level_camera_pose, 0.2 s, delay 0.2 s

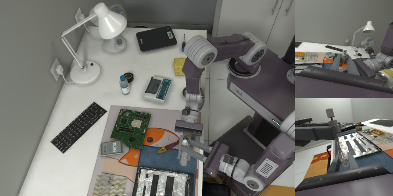R 66 1033 424, -22 38 -90, -97 1 24, 29. L 71 934 432, -83 14 55, 55 -1 83, 24. Camera 1109, -7 82 57, 100 8 0
R516758356478538410403501524029 L518734358417514555555499583024

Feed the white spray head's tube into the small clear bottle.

R516756356478537410403500524022 L518741358418518554555500583015
